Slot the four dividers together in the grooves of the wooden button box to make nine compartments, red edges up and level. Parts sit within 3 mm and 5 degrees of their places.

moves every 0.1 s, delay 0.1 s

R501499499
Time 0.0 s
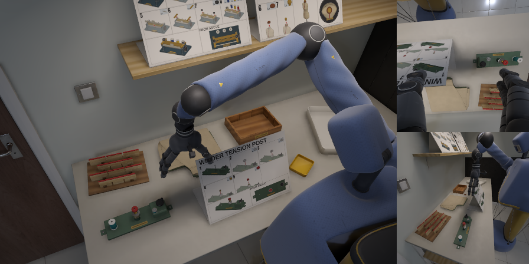C546 R492720423500600500403500474152t500408677i515590678m485590678e591620468

B499503501
B496510502
B493519504
B490528506
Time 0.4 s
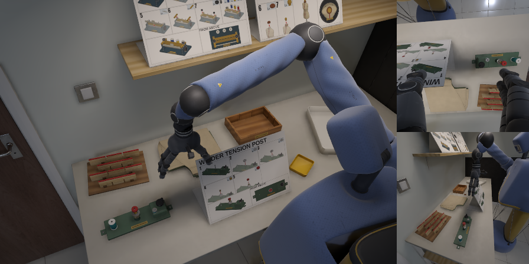C546 R490720421500600500404500474152t500408677i515590678m485590678e589620467

B486536508
B483544510
B481551511
B479556512
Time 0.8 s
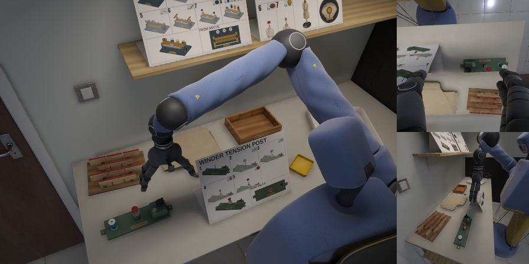C546 R473720406500600500404500471152t500408677i515590678m485590678e573620457

B478560513
B476563514
B476563514
B477562514
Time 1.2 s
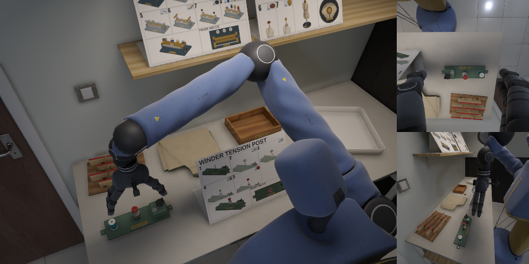C546 R448720384500600500406500467152t500408677i515590678m485590678e546620439

B477560514
B478556513
B481551511
B483545509
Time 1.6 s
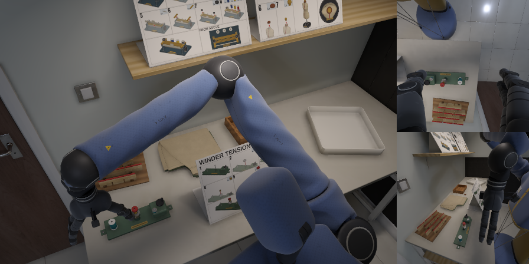C546 R424720360500600500407500463152t500408677i515590678m485590678e520620419

B486538508
B489529507
B493519505
B496510502
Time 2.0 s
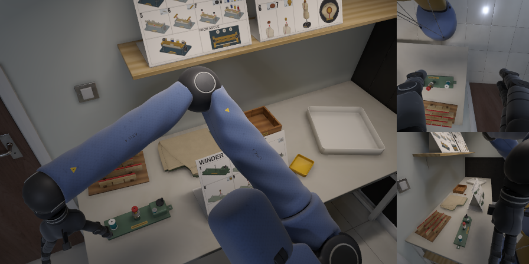C546 R411720346500600500408500461152t500408677i515590678m485590678e504620406

hold
hold
hold
hold
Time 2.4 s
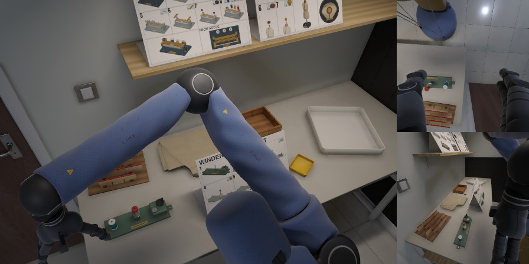C546 R410720345500600500408500461152t500408677i515590678m485590678e502620404

R500500498
R501504499e501506502
R501512500e501515501
R501520500e500522501
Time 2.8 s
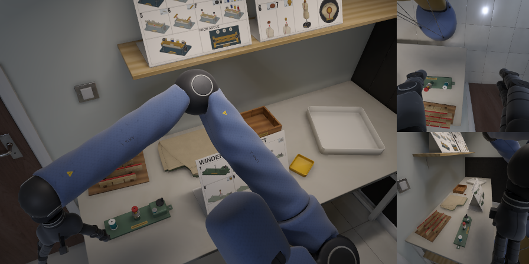C546 R410722345500600500408500461152t500408677i515590678m485590678e502621404

R501524499e499525502
R501525499e498525503
R501521499e499522502
R501517499e500519501
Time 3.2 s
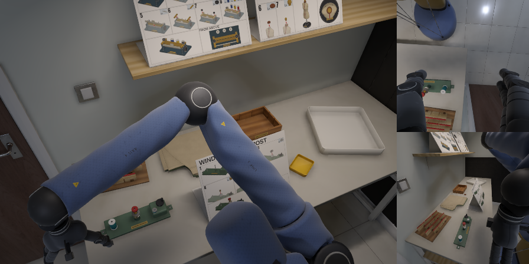C546 R410733345500600500408500461152t500408677i515590678m485590678e501631404

R501513499e502517500
Re502511499
hold
hold
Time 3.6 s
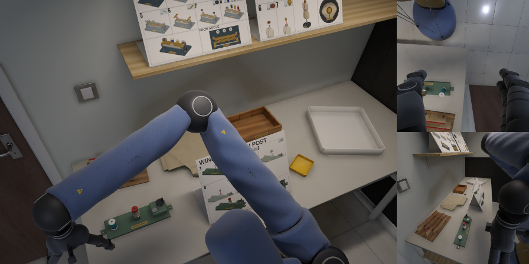C546 R410737345500600500408500461152t500408677i515590678m485590678e502638404

hold
hold
R500502507t500504500i500496500m500496500e506493499
R500504515500499500500t500512500i500488500m500488500e512485497
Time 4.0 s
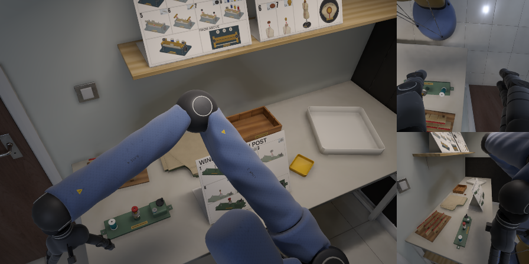C546 R410738346500600500408500461152t500408677i515590678m485590678e502638404

R500506526500497500500e516481497
R499508535500494500500t500510499i500490499m500490499e516486502
R499509541500490500500t500508499i500490499m500490499e514495510
R498510544500486501500t500507500i500489500m500489500e512501514
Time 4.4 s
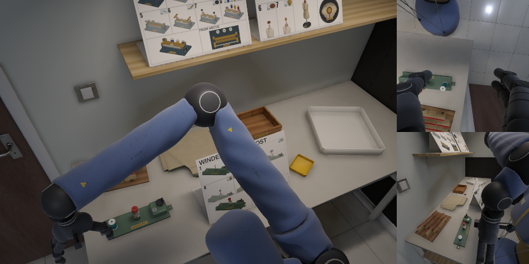C546 R410741359501600500411501455132t500422677i515576678m485576678e508631402

R499510542500484501500t500506500i500488500m500488500e510502513
R499509538500483501500t500506500i500487500m500487500e507507515
R499509536500483500500t500507500i500488500m500488500e505509514
R499510536501483500500t500508500i500488500m500488500
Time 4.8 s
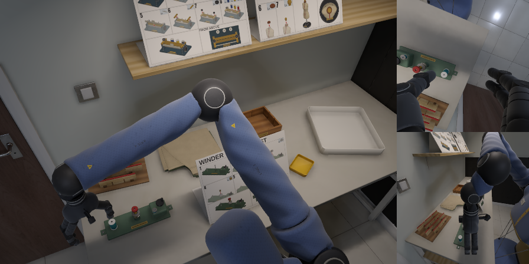C546 R409746377500600499425500434109t500430677i515562678m485562678e512632408

R498508536501483501500t500508500i500488500m500488500
R498508536501483501500t500509500i500488500m500488500
R499509536501483500500t500509500i500488500m500488500
R499509536500483500500t500510500i500488500m500488500e502501503
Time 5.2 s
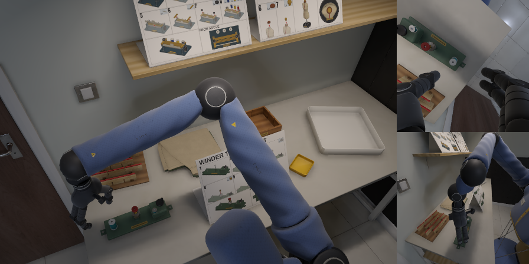C546 R408750394500600500445500416086t500440677i515548678m485548678e515633412

R498509536500483500500t500510500i500488500m500488500
R498508536501484501500t500510500i500488500m500488500
R499509536501484501500t500512500i500488500m500488500
R499508537501483501500t500512500i500488500m500488500
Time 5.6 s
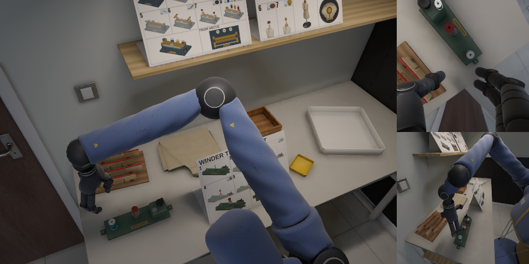C546 R408754410500600499468500405060t500451677i515534678m485534678e515634413

R498509536501483500500t500512500i500488500m500488500e497503501
R498509536500483500500t500512500i500490500m500490500e495504499
R498509536500483500500t500512500i500495500m500495500
R499509536501483501500t500512500i500496500m500496500
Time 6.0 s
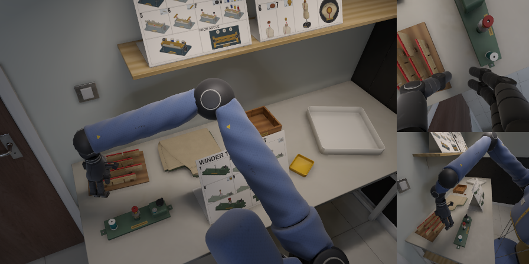C546 R407759427501600499495499400032t500466677i515521678m485521678e514635414

R498508538501483501500t500512500i500498500m500498500e495513509
R498509540501484501500t500506498i500493498m500493498e494520514
R498512543501487501500t500503500i500499500m500499500e494528520
R498513544501489500500t500505498i500497499m500497499e492532520
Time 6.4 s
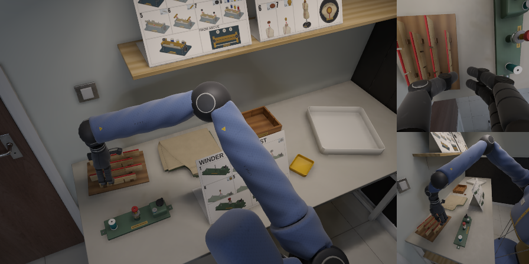C546 R406763445500600499520499402016t500478676i515516677m485516677e513640417

R498513542501493500500t500512496i500493497m500493497e491533518
R498512535t500501500i500501500m500501500e491529514
R499510525t500498502i500504501m500504501e493524511
R499506515501500500500e494521509
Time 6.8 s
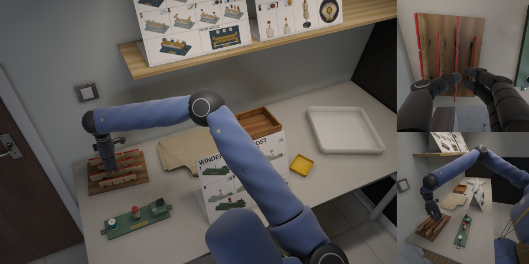C546 R406769463500600499528499404007t500484674i515514676m485514676e510653425

R500503506e495514505
Re496507501
hold
hold
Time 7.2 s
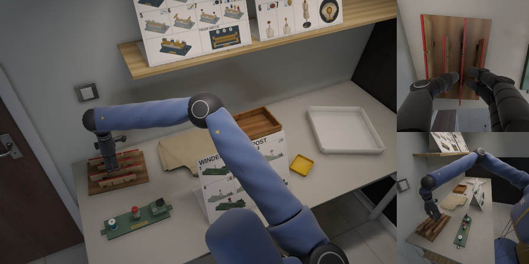C546 R406771466500600500528500404016t500480677i515518678m485518678e509658428

hold
hold
R499498498
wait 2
R500499498
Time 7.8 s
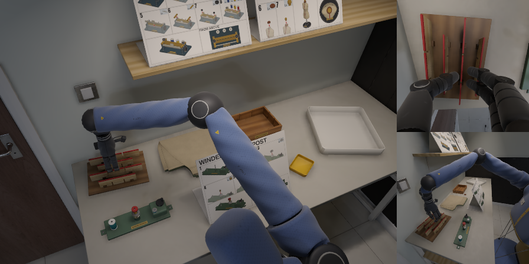C546 R405771465500600500528500404016t500480677i515518678m485518678e509658427

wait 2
R501504500
R502511501
R502518502
R502521501
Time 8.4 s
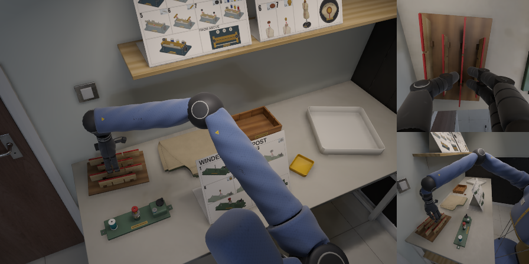C546 R406773465500600500528500404016t500480677i515518678m485518678e509659428

R502517500
R501511499
R500505499
R500501499
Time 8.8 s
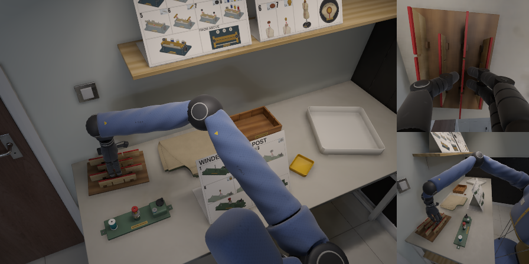C546 R406781466500600500528500404016t500480677i515518678m485518678e509664431

hold
Rt500505500i500496500m500496500
hold
Rt500505500i500496500m500496500
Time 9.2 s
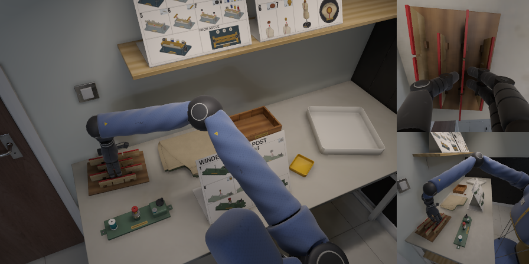C546 R406782466500600500528500404015t500481677i515518678m485518678e509664431

Rt500505500i500496500m500496500
Rt500505500i500496500m500496500
Rt500505500i500496500m500496500
Rt500502500i500496500m500496500
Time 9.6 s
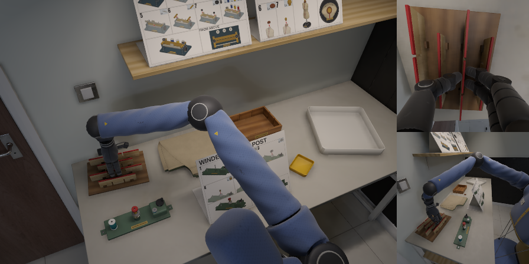C546 R406782466500600500528500404003t500488677i515513678m485513678e509664431

Rt500506497i500496498m500496498
Rt500517491i500488494m500488494
Rt500528484i500480490m500480490
R500496499t500529482i500478489m500478489
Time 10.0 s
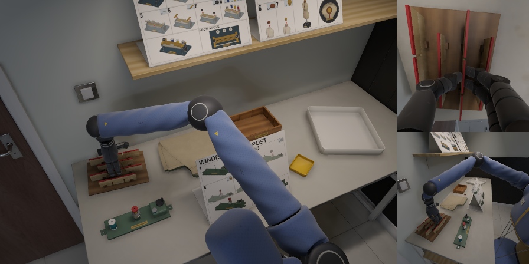C546 R406782466500600500528500404000t500489676i515511678m485511678e509664431

R500491498t500528483
R500485498i500478489
R501479499m500478489
R501476500
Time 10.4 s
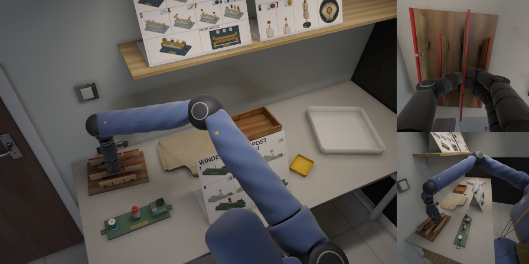C546 R406778466500600500528500404000t500491675i515511677m485511677e510662430

R500476499
R499479499
R500485499
R500491499
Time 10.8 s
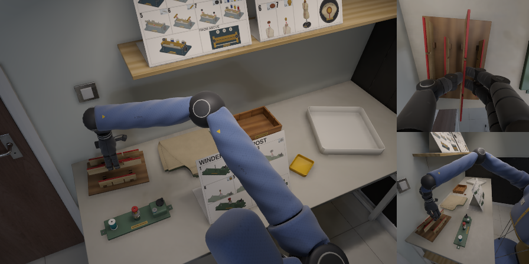C546 R406769466500600500528500404000t500491675i515511677m485511677e510657428

R500495499
hold
hold
R507498503
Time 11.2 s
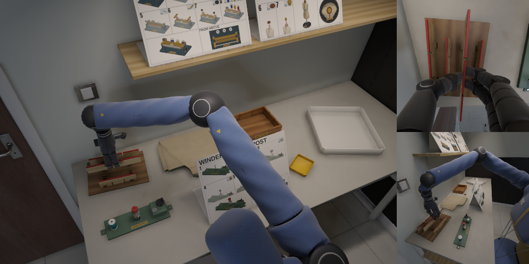C546 R406767466500600500528500404000t500491675i515511677m485511677e510656427

R516497507
R528495513e522492512
R538495516
R545495518500499500500
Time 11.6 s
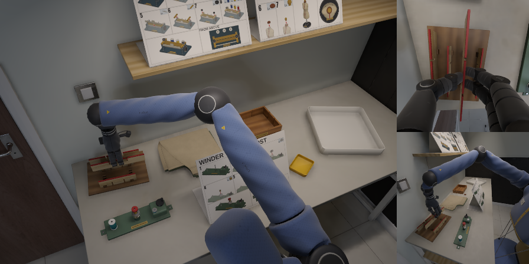C546 R413766470500600500528500404000t500491675i515511677m485511677e516653430

R547496519
R548496519
R549497518499499499500e537492513
R549498516
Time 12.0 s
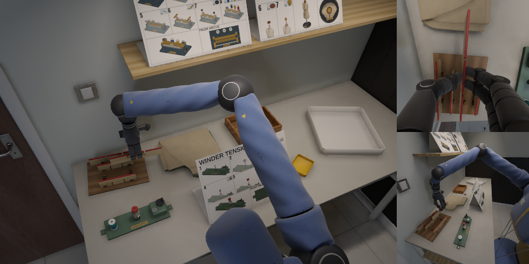C546 R434765478500600500529500404000t500491675i515511677m485511677e535648438

R549498516499499498500
R549498517
R548499518500499499500e539506516
R548499519500499499500e538509516
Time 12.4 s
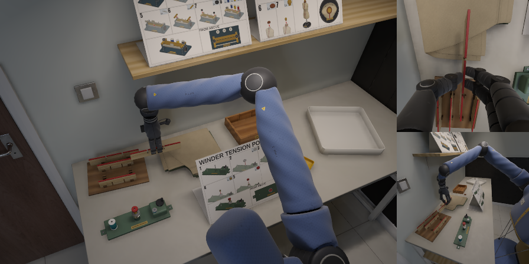C546 R456764486501600499530499405000t500491675i515511677m485511677e553645443

R548499520499499498500e534504511
R547498520499499498500e530500506
R546498521499498499500e532506509
R546499522e534513512
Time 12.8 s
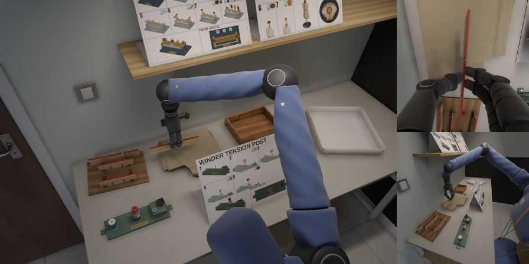C546 R477765495502600498532498405000t500491675i515511677m485511677e571645448

R546499524500499499500e530509508
R546499524500499498500
R545497524500499498500
R544497525
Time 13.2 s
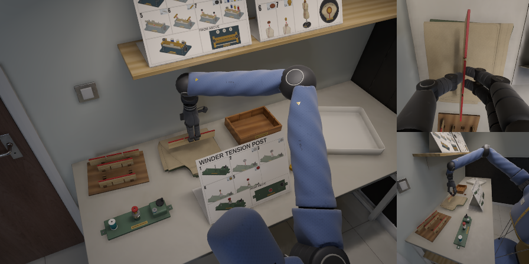C546 R498765505503600497534496406000t500491675i515511677m485511677e587648450

R544498526500499499500
R544499526500498498500e515502501
R544499527e512501500
R543498527500499499500
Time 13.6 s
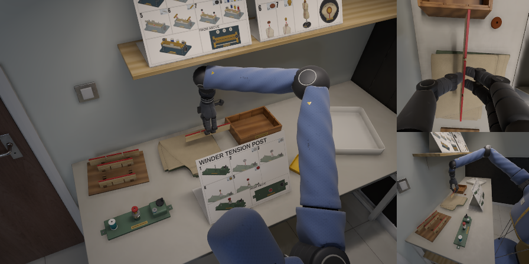C546 R518765517504600497536495407000t500491675i515511677m485511677e597648450

R543498528500499499500
R543498528500499499500t500527485i500477489
R543499528500499499500e511516508
R543498528500499499500e510517508
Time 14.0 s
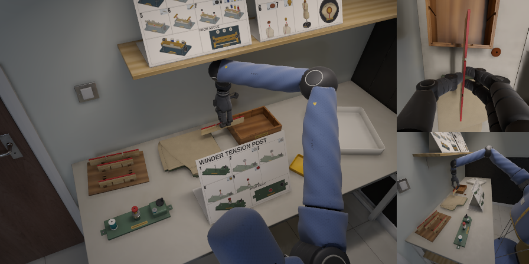C546 R538765530505600496537494407000t500491676i515511677m485511677e604650450

R543499527500499498500
R543498527
R541498527
R540500525
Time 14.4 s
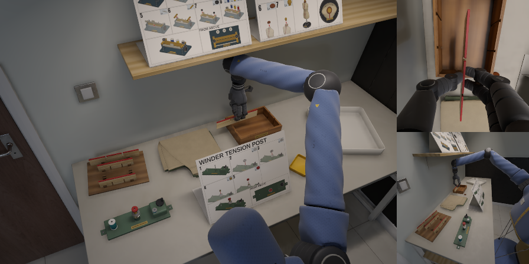C546 R558765542506600495539493408000t500491676i515511677m485511677e608655452

R535501521
R526501515
R517500509
R508499503e499510506
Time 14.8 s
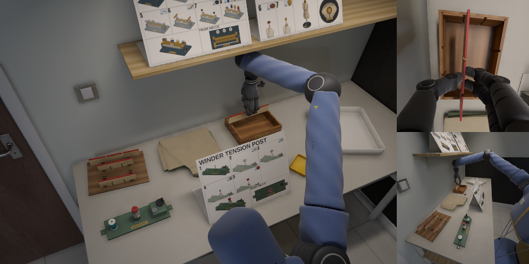C546 R573766552506600495539493408000t500491676i515511677m485511677e610658454

hold
hold
hold
hold
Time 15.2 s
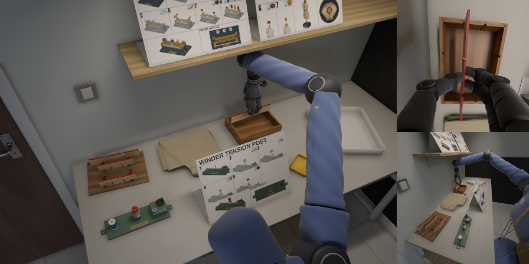C546 R575766553507600495539493408000t500491676i515511677m485511677e611659455

hold
R499497499
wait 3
R500499499
R502501499
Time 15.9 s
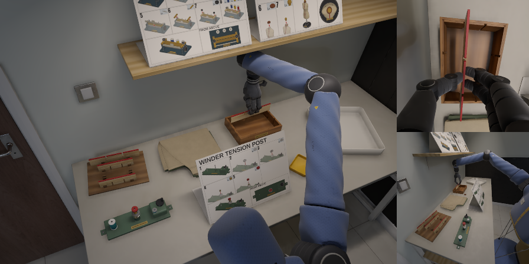C546 R575766553507600496539493408000t500491676i515511677m485511677e610659455

R503502500
R502502500
R501503499
R500503498
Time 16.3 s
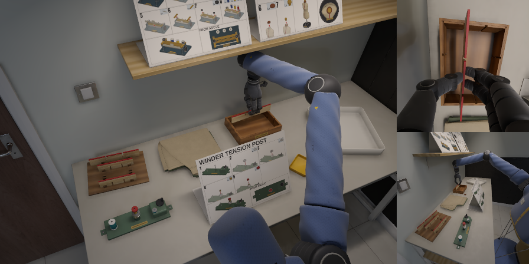C546 R576767554507600496539493408000t500491676i515511677m485511677e611660455

R500503498
R499503498
R498503498
R498502498
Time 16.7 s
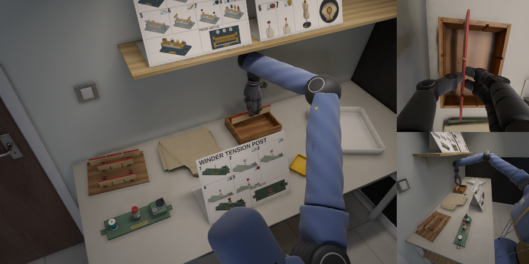C546 R576769554507600496538493408000t500491676i515511677m485511677e611661455

R498501498500500501500
R499501498499500502500
R500502498499500502500
R500503499499500502500
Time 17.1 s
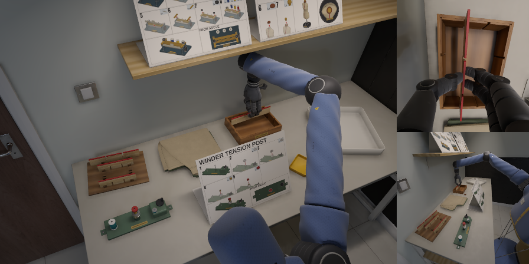C546 R576771554505600495538493408000t500491676i515511677m485511677e612662456

R501503499
R501504499500500501500
R500504499500500501500
R500504499
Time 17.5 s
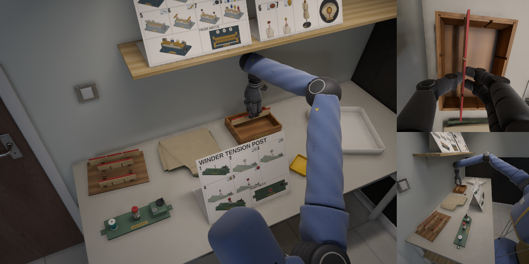C546 R576773554503600494539493408000t500491676i515511677m485511677e613664456

R500503499
R500503498
R500504498
R500504498
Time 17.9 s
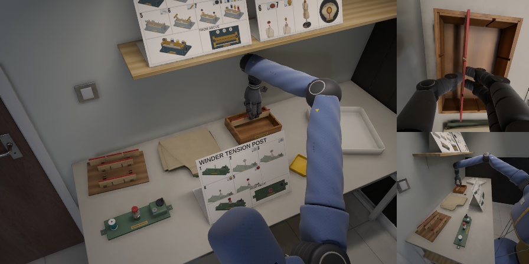C546 R576776554503600494539493408000t500491676i515511677m485511677e614665457

R499504499
R499503499
R499503498
R500503498
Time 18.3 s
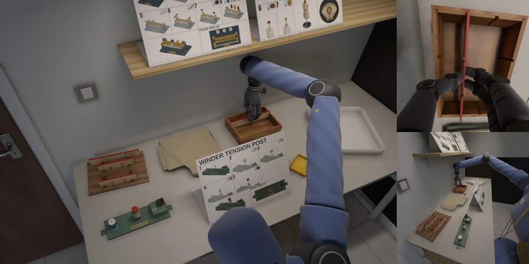C546 R576778554503600494539493408000t500491676i515511677m485511677e614667457

R500504498e500513505
R500504499e500516506
R500504499e499514505
R499503498
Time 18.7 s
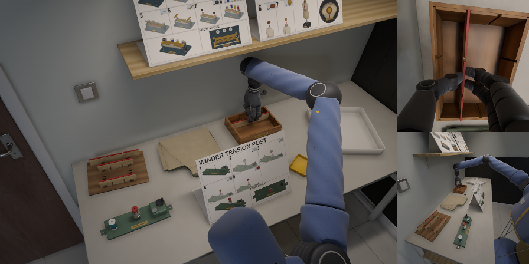C546 R577781554503600494539493408000t500491676i515511677m485511677e615670458

R499502498
hold
hold
Rt500524487i500479490m500479490
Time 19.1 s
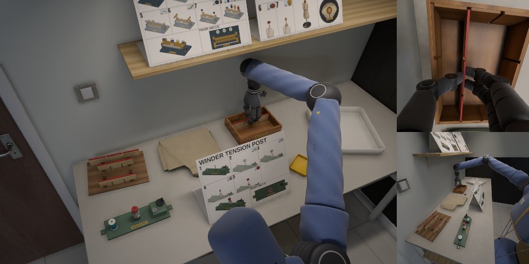C546 R576782554503600494539493408000t500491676i515511677m485511677e616671458

Rt500511495i500490496m500490496
Rt500499500i500501500m500501500
Rt500498500i500502500m500502500
Rt500498500i500503500m500503500
Rt500497500i500503500m500503500
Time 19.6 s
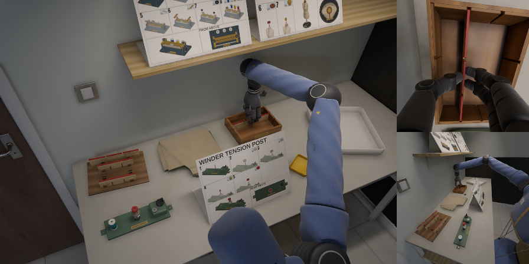C546 R576782554503600494539493408002t500488676i515513678m485513677e616671458

Rt500493500i500506500m500506500
Rt500493500i500504500m500505500
Rm500503500
hold
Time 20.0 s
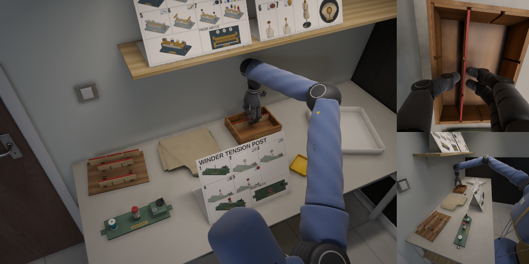C546 R576782554503600494539493408014t500482676i515518677m485518677e616671458

hold
R500493499i500501501m500500501
R500485499
R492478493
